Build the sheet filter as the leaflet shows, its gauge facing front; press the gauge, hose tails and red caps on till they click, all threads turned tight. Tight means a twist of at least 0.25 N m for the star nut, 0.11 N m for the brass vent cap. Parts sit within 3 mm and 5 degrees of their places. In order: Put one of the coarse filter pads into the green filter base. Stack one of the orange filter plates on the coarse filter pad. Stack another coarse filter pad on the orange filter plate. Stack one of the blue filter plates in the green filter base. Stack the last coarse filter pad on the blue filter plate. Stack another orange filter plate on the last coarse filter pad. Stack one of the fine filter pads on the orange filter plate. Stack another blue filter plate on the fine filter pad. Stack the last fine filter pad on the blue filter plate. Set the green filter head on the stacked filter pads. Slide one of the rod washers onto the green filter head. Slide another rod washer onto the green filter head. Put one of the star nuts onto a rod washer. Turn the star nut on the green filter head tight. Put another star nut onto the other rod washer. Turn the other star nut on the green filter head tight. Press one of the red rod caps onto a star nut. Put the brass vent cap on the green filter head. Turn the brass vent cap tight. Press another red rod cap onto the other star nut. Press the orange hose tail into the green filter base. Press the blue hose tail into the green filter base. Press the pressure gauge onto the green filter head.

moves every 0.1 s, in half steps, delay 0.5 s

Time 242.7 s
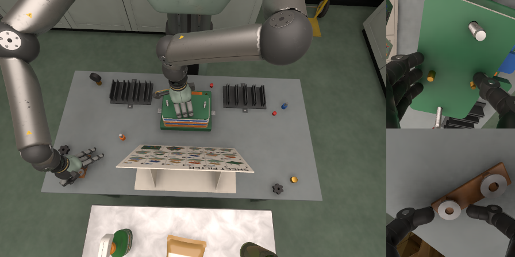C568 R390724290500600501558499582037t500472629i523601631m500526631r477601630e391604350 L493689351508600500480502598074t500544646i523454647m500452648r477452647e546578331

Rt500505500m500496500
Rt500508500m500492500
Rt500511500i500502498m500490500
Rt500500499m500499500r500501499
Rt500497500m500499500
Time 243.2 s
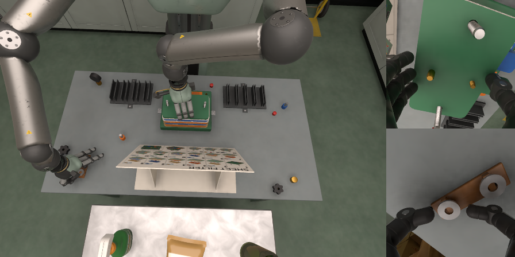C568 R390724290500600501558499582037t500472629i523601631m500526631r477601630e391604350 L494688351508600500480501598090t500555645i523446647m500447647r477448647e547578331

Rt500496499m500498499
Rt500500499i500501499m500494498r500499500
Rt500501500m500499500
Rt500504501i500503497m500498501r500502498
Rt500506501m500498501
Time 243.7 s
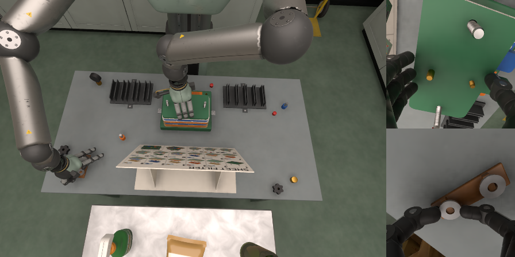C568 R390723290500600501558499582023t500479629i523600632m500519631r477601631e391604350 L494688351508600500480501598089t500555645i523447647m500447647r477448647e547578331

hold
Rt500501499i500503497m500498499
Rt500502498i500500499m500494497r500501499
Ri500497502r500497502
Rt500504498i500496503m500493497r500495504
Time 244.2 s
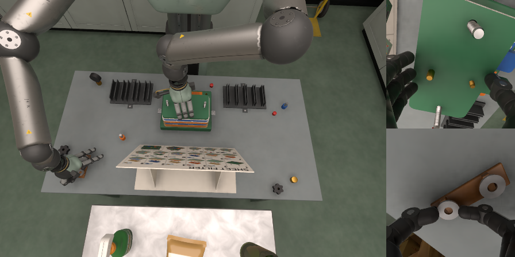C568 R390723290500600501558499582021t500478629i523599632m500516630r477597634e391604350 L494688351508600500480501598089t500555645i523447647m500447647r477448647e547578331

Ri500497502r500496503
Ri500499501m500494498r500498501
hold
hold
Lt500502500i500496500m500498500r500495500
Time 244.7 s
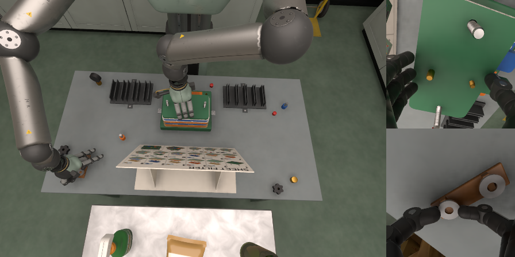C568 R390723290500600501558499582020t500479629i523595636m500516630r477595635e391604350 L494688351508600500480501598089t500555645i523447647m500447647r477448647e547578331

Lt500508501i500484499m500492501r500483498
Lt500512502i500465492m500485501r500465493
Lt500516501i500461487m500482500r500464489
Ri500499501r500504497 Lt500515499i500468485m500486499r500468485
Li500481488m500493499r500481488
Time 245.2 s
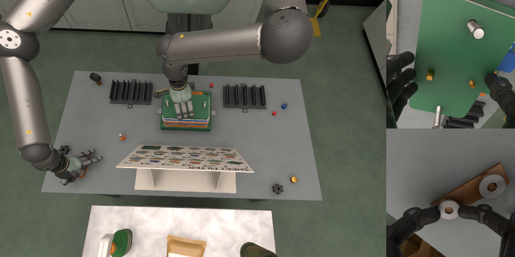C568 R390723290500600501558499582019t500479629i523592638m500516631r477587641e391604350 L494688351508600500480501598089t500555645i523447647m500447647r477448647e547578331

Lr500488491
hold
L502498502t500500499i500499499m500501500
R506486506 L502480502t500495500m500504500r500499499
R512466510500498500500 L502452502t500492500m500508500
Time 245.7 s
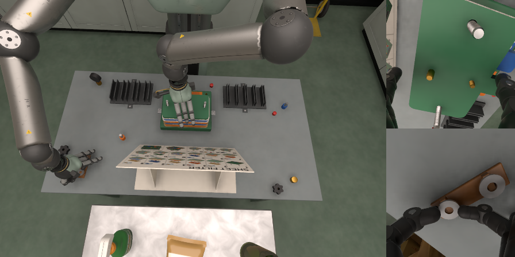C568 R390723290500600501558499582019t500479629i523591638m500516631r477587641e391604350 L494688351508600500480501598126t500572646i523404634m500427647r477405635e547578331

R533454525500490500500 L508430502500488500500t500490500m500510500
R560456544500482500500 L518424503500472500500t500489500m500511500e530432509
R580458557500478500500 L552446502500454502500t500491500m500510500e560444508
R588458563500476500500 L592482501500440502500t500493500m500511500e600480503
R594458567500476500500 L616506498500434502500t500494500m500511500
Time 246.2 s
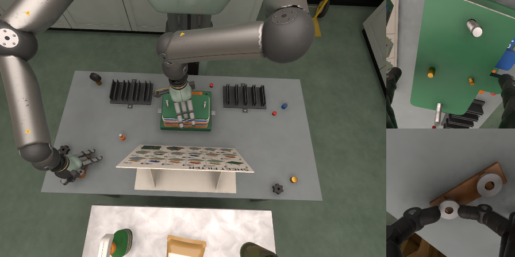C568 R390722290500600501558499582019t500479629i523591639m500516631r477587642e391604350 L493685351508600500480501598126t500573645i523398630m500429647r477399631e547577331

R594460565500474500500 L622516498498436500500t500494500m500511500
R592460565502474500500 L622520498498436500500t500493500m500511500
R588460565502476500500 L616520500498438500500t500492500m500511500
R588460567502474500500e516478485 L616522498498438500500t500492500m500512500e640536551
R592460567500474500500e523478477 L618524496498436500500t500491500m500505500e636536565
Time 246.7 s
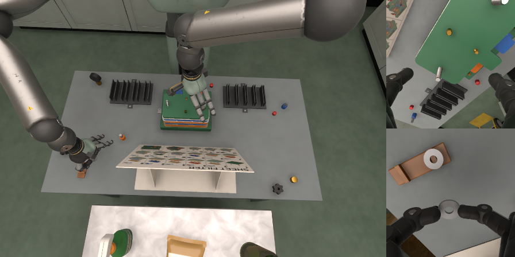C568 R408710304500600500541500591019t500479629i523591639m500516631r477587642e381593356 L507673351506600503444501583096t500560645i523398629m500445647r477399631e562564333

R592460567500476500500e529482473 L613526482498434500500t500491500m500505500e621528574
R592460567502474500500 L607528462498430500500t500491500m500504500e603524576
R590462565502474500500 L590532441498430500500t500491500e568524560
R590460565502474498500 L573534421498432498500t500492500e541522537
R588460567502474498500 L561538408498432498500t500497499m500507499e516520513
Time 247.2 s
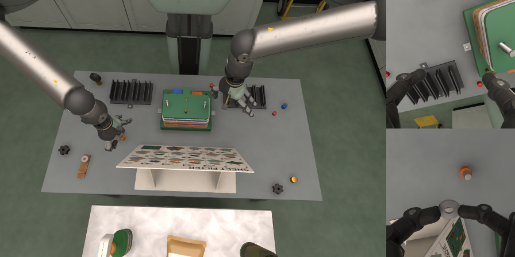C568 R432699322500600500518500598019t500479629i523591639m500516631r477587642e380587356 L540679350503600505407501536071t500550646i523398629m500461647r477399631e599571342

R586462563500476500500 L547536402496436498500m500501500
R584464563500476500500 L543536398496438496500t500498500m500499500
R576468557502478500500 L541534401498440498500t500497500r500497497
R558480544502484500500 L543534398496438498500
R537498529500490500500 L540536397496436498500
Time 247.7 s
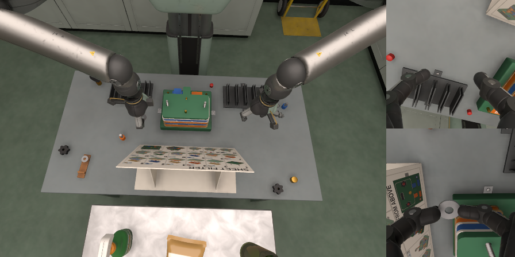C568 R457688340500600500494500600019t500479629i523591639m500516631r477587642e391582348 L566688335499600505404501471055t500539646i523398629m500466647r477399631e622578360

R517506515500494500500 L539536399496438498500
L538534397496438498500
L539532403496442498500
L537530409496444496500
R498498504 L531526423498452496500
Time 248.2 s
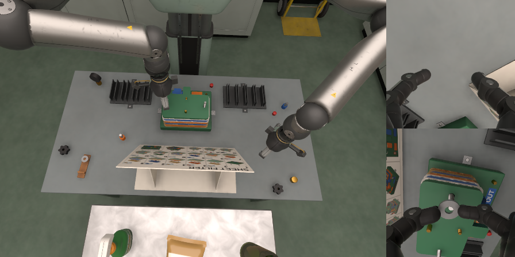C568 R477681354500600500475499597019t500479629i523591639m500516631r477587642e411579338 L579698307499600502437501422052t500536645i523398629m500466647r477399631e618585355

L524520439498462498500
L515512461496476498500
L506502486496490498500
hold
hold
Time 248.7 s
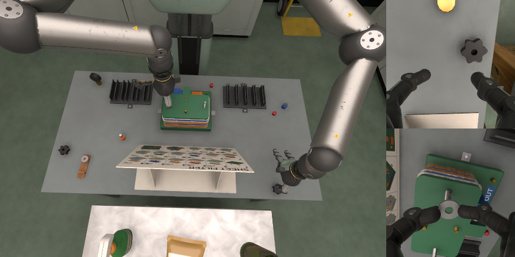C568 R478682355500600501473499596019t500479629i523591639m500516631r477587642e414580337 L591708280500600501488501401052t500536645i523398629m500466647r477399631e604596344

L500496504500500500500
Rm500493496
hold
R496502500
L498498504
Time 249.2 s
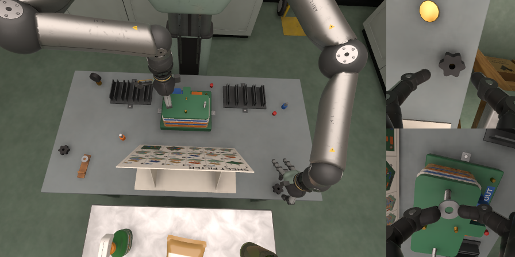C568 R478681355500600501473499596019t500479629i523591639m500516631r477587642e414580337 L594711273500600499503499400052t500536645i523398629m500466647r477399631e594602340

hold
hold
R498502502500500498500
R496504500
R496506500
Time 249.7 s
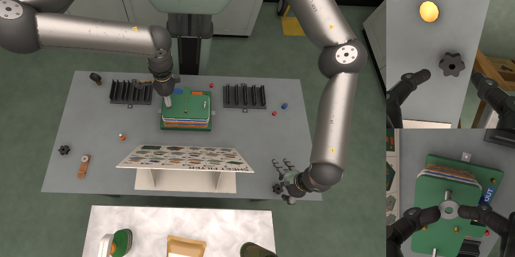C568 R478682355500600501473499596019t500479629i523591639m500516631r477587642e414580337 L594711273500600500503500400052t500536645i523398629m500466647r477399631e593602340

R498508502
R500508502
R500508502
R500508502
R498508502
hold
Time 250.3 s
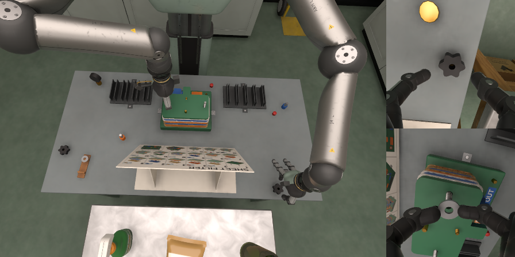C568 R477683355500600501473499596019t500479629i523591639m500516631r477587642e413581337 L594711273500600499503499400052t500536645i523398629m500466647r477399631e593602340

hold
hold
hold
hold
R498498504
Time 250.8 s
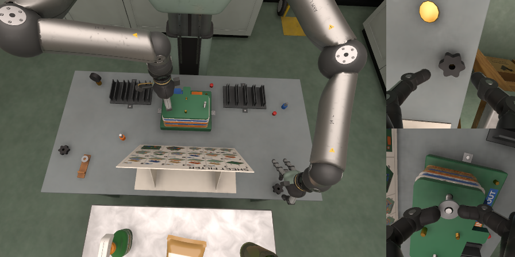C568 R478686355500600501473499596019t500479629i523591639m500516631r477587642e413583337 L594711273500600499503499400052t500536645i523398629m500466647r477399631e593602340

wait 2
R498514504
R498530504
R498532502e502522498
R498526502e502514498
R498514504
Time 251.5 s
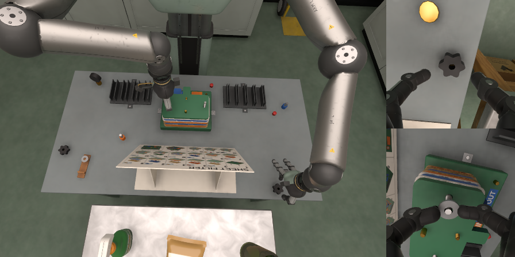C568 R478686355500600501473499596019t500479629i523591639m500516631r477587642e413583337 L594711273500600499503499400052t500536645i523398629m500466647r477399631e593602340

R498504504
hold
hold
Rt500502499m500497499r500502499
Rt500501500m500499500r500501500
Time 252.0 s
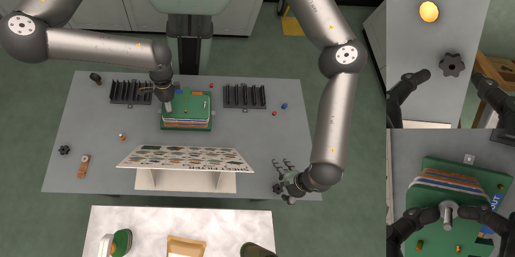C568 R478692355500600501473499596019t500478629i523591639m500516630r477587642e414587337 L594711273500600499503499400052t500536645i523398629m500466647r477399631e594602340

Rt500499500m500501500
hold
Rt500498500m500502500r500499500
Ri500501499m500503500r500500501
Rt500495500i500503498m500507500r500503498
Rt500493500i500507495m500510500r500510493
Rt500493500i500508493m500509500r500510492
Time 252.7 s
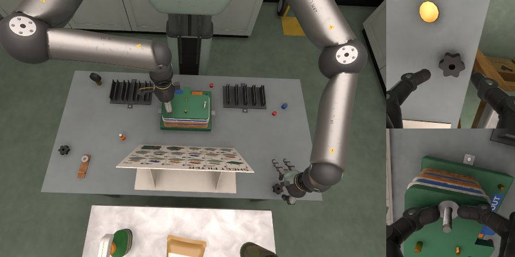C568 R478692355500600501473499596020t500478630i523591639m500516630r477587641e414588337 L594711273500600499503499400052t500536645i523398629m500466647r477399631e594602340

Rt500496499r500509493
Ri500506494m500503500
Ri500508493r500511491
hold
R500482502r500509492 L498506504
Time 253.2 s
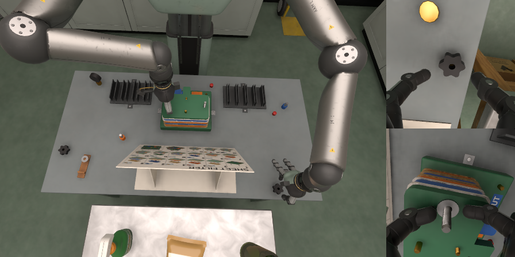C568 R477693355500600501473499596033t500473629i523595636m500524630r477590640e414588337 L594711273500600499503499400052t500536645i523398629m500466647r477399631e594602340

R500456502 L496520502500502500500
R484446493500504500500i500502498 L494528502
R457448479500512500500r500501499 L496528504
R431476466502520500500 L496526504
R412512455502524500500 L496522504
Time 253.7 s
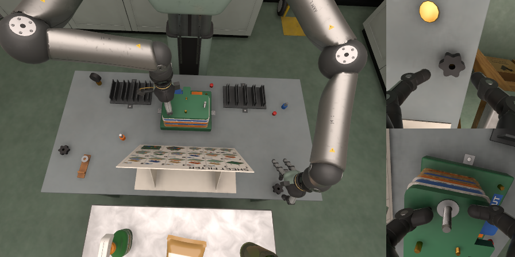C568 R477692355500600501473499596040t500470628i523601631m500528631r477600631e414588337 L594711273500600499503499400052t500536645i523398629m500466647r477399631e594602340

R400534447500528500500e412512549 L496516504
R396540446500530500500
R398538443498530500500
R400538447498528500500
R402536447500528500500
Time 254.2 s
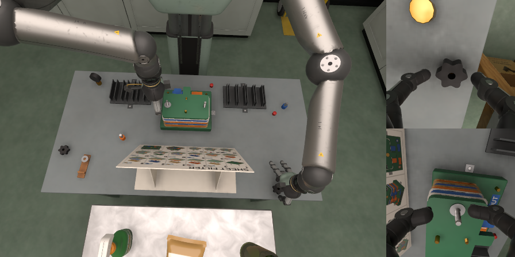C568 R467682349501600501484499599040t500470628i523601631m500528631r477603629e403580341 L593719273500600500502500400052t500536645i523398629m500466647r477399631e588608339

R400538447500530502500
R400538445498530502500e475512527
R402538445498530500500e485512517
R402536445498528500500
R402536447498528500500
